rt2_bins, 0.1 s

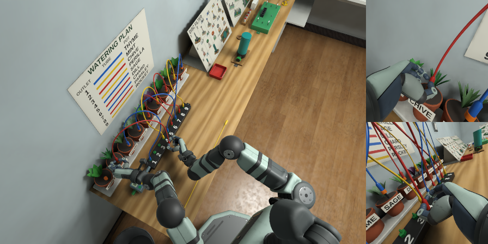R 638 -74 74, 84 46 -30, 48 -88 0, 1, tips 16 28 91, 17 47 92, 6 38 52, -9 37 47. L 720 170 139, 91 -26 -31, -32 -93 -16, 4, tips 17 -27 90, 15 -49 92, 5 -38 51, -8 -37 46. Base. Camera 246 203 1151, 34 -34 -88, -71 -70 -1

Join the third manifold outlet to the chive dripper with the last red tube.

0 128 128 128 128 128 128 255 128 128 128 128 128 128 128 128 128 128 128 128 118 131 132 128 128 128 216 128 129 128 128 126 128 128 128 130 128 128 130 128 128 128
